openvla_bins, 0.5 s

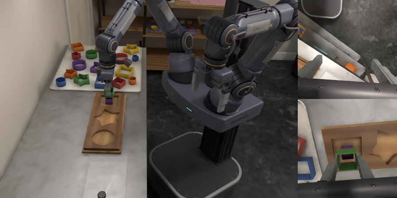R -177 -41 1301, -5 80 60, 1 60 -80, 41. L 184 -4 928, -4 80 60, 54 52 -66, 110. Base. Camera 833, 4 -80 -60

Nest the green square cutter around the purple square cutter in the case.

127 138 135 128 128 128 81 128 128 128 128 128 128 255 128 128 128
